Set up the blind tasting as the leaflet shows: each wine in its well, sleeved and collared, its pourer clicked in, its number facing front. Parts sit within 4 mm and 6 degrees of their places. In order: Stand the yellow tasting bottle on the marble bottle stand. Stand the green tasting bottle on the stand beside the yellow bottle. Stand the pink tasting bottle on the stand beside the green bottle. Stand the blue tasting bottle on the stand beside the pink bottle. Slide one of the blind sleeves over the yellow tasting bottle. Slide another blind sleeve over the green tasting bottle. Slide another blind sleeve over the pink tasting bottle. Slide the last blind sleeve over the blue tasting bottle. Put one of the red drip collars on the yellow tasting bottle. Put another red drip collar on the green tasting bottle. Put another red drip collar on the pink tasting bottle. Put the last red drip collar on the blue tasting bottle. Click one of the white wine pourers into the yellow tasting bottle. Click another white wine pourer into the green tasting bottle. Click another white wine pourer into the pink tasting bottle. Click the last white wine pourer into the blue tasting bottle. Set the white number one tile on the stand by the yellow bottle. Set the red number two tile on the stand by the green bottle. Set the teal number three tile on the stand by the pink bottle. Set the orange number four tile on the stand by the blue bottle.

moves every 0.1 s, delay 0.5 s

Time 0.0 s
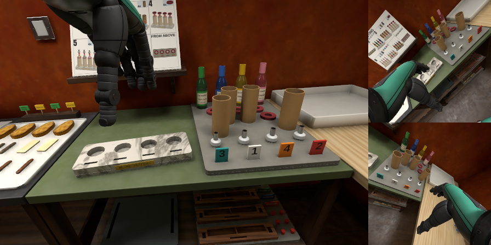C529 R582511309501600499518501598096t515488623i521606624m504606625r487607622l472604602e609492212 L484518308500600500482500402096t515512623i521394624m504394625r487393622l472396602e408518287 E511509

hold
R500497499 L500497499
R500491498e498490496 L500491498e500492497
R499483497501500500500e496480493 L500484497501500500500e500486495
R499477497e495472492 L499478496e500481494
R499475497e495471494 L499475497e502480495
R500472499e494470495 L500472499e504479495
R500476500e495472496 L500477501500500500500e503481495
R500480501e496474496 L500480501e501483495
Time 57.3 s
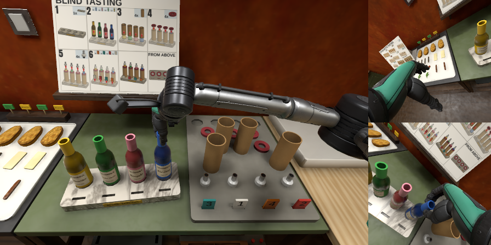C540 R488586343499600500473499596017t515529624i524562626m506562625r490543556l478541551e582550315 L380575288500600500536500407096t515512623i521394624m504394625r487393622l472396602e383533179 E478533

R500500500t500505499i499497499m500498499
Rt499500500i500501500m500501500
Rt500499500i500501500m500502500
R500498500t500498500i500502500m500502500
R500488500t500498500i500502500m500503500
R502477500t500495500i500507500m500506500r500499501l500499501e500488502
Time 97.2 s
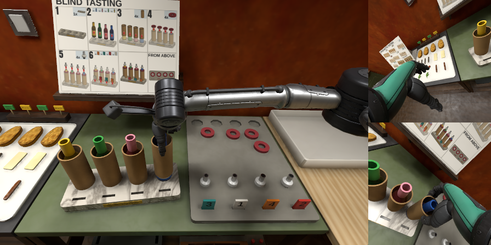C539 R488592343500600500487500599051t515513625i524578625m507579625r490543555l478542551e579539318 L380575288500600500536500407096t515512623i521394624m504394625r487393622l472396602e383533179 E478533

hold
Rt501516498i499492499m499492498
Rt500505500i500497500m500497500
R500500500t500499500i500501500m500501500
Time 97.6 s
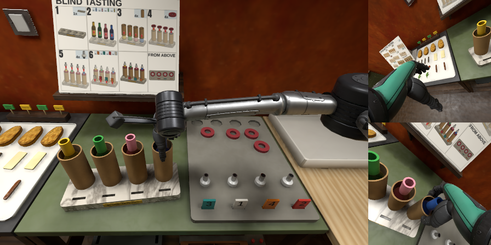C539 R488596343499600500487500599051t515513625i524578625m507579625r490543555l478542551e578541318 L380575288500600500536500407096t515512623i521394624m504394625r487393622l472396602e383533179 E478533

Rt500499500i500502500
R500498499t500499500i500502500m500502500
R500488499t500498500i500502500m500503500
R501476500t500495500i500506500m500506500r500499501l500499501
R502468503t500491500i500511500m500510500r500499502
R505466506t500493500r500498506l501498505
R515468518r500499504l501499504e514485494
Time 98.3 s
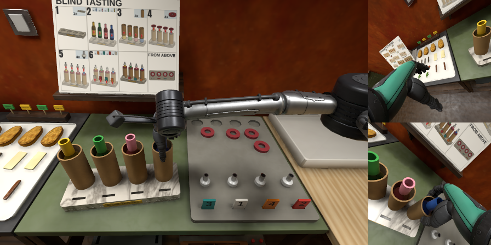C539 R488596343499600499487501599054t514510625i524580626m506580626r490543555l478542551e578541318 L380575288500600500536500407096t515512623i521394624m504394625r487393622l472396602e383533179 E478533

R525473530t501499500r500498507
R532486537i499500500r500499505l500500502
R535500540
R535513540501500500500t500501500r500500502l500500502
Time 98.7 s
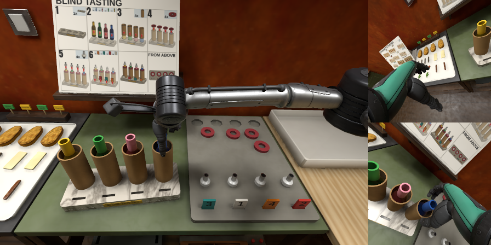C539 R489588343499600499487501599065t514506625i524586626m506586626r490542556l478541551e579538318 L380575288500600500536500407096t515512623i521394624m504394625r487393622l472396602e383533179 E478533

R533520539l500500502
R531527537
R529530535l500500502e509507494
R526534535e504507497
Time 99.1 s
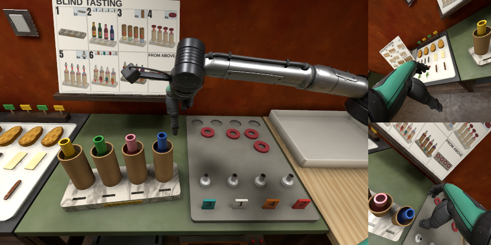C539 R498577354500600499487501599075t515502625i524592626m506591626r490540564l479540556e587534314 L380575288500600500536500407096t515512623i521394624m504394625r487393622l472396602e383533179 E478533

R524535536e498509501
R522537535e495510503
R520538535
R519540533
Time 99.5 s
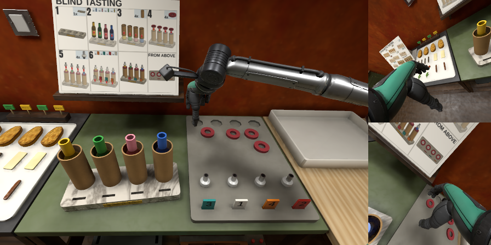C539 R512585371500600499487501599074t515502625i523592626m506591626r490540566l478540558e594538310 L380575288500600500536500407096t515512623i521394624m504394625r487393622l472396602e383533179 E478533

R516540528
R511534518501501500500
R505526509
R501515503
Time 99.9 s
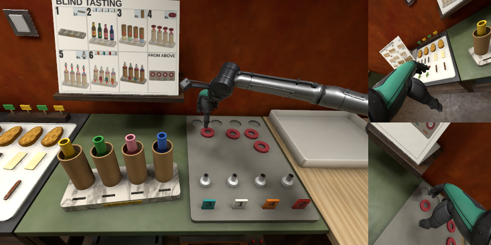C539 R523600386500600499487501599074t515502625i523591626m506591626r490540566l478540559e594541310 L380575288500600500536500407096t515512623i521394624m504394625r487393622l472396602e383533179 E478533

R500506501
hold
hold
R499500500
